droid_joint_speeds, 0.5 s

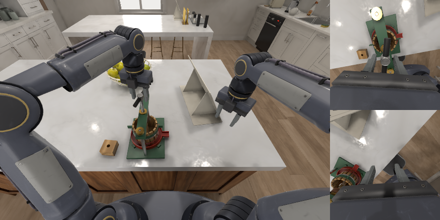R joints -32 4 -22 98 -19 83 59, 381 -239 278, 0 0 -100, -72 -70 0, 53. L joints -12 26 23 73 -26 94 17, 466 103 317, 0 0 -100, -29 -96 0, 46. Torso joints 589. Base. Head 0 47. Camera 52 -1 683, 68 0 -73, 0 -100 0

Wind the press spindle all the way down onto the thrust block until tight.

[0.00, 0.00, 0.00, 0.00, 0.00, 0.00, 0.00, 0.51, 0.00, 0.00, -0.02, -0.21, -0.01, 0.18, -0.10, 0.94, 0.000, 0.000, 0.000, 0.000, 0.00, 0.00]
